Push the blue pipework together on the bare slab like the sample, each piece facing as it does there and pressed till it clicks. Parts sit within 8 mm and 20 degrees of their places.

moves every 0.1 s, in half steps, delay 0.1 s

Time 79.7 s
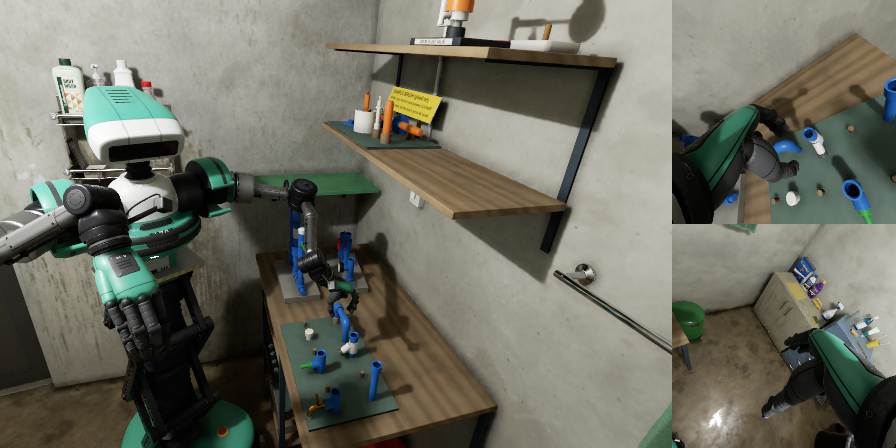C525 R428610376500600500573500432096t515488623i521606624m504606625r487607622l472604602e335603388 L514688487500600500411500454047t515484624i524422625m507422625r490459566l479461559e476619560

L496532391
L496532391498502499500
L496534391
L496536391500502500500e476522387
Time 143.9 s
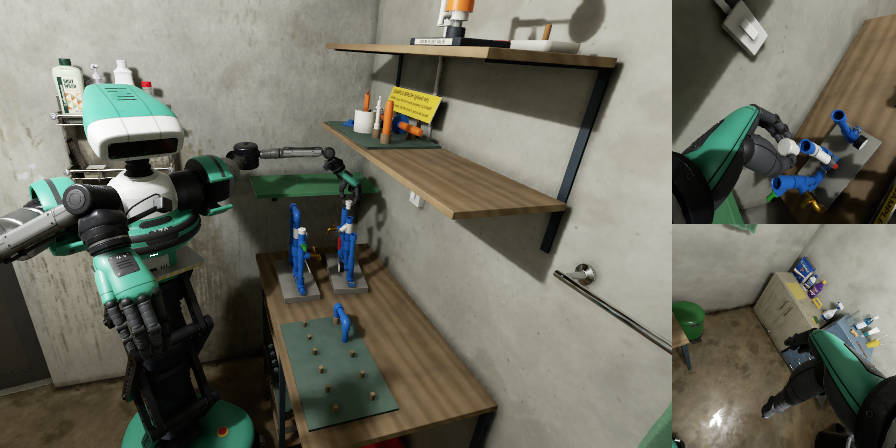C525 R428610376500600500573500432096t515488623i521606624m504606625r487607622l472604602e334602388 L521645624500600500402500521022t515473624i523437625m506436625r490457556l478458551e416601614

L503504599500502500500
L500512579
L499516560
L498512535502500501500
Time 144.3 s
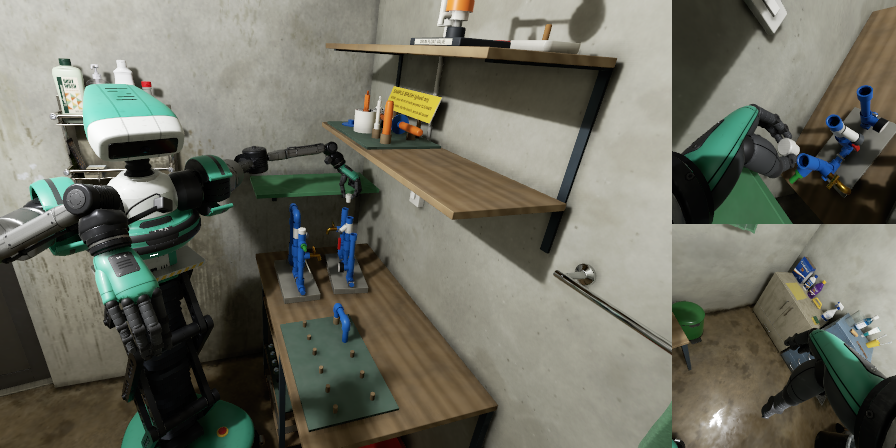C525 R428610376500600500573500432096t515488623i521606624m504606625r487607622l472604602e334602388 L522646642500600499403500522022t515473624i523437625m506436625r490457556l478458551e425604612

Lt501482495i499509497m500507497
Lt501486496i499507498m500506498
hold
hold
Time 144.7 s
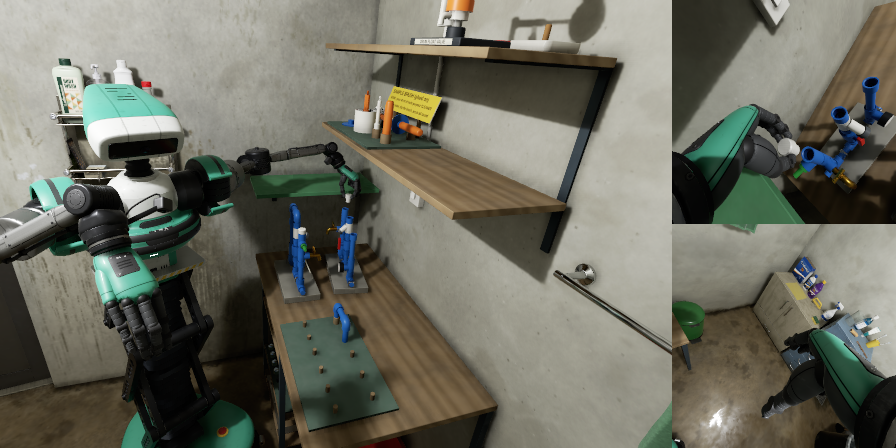C525 R428610376500600500573500432096t515488623i521606624m504606625r487607622l472604602e334602388 L522647645500600500403500522022t515473624i524437625m506436625r490457556l478458551e427605612

L492510493502500499500
L485520487
L485524487
L492520493
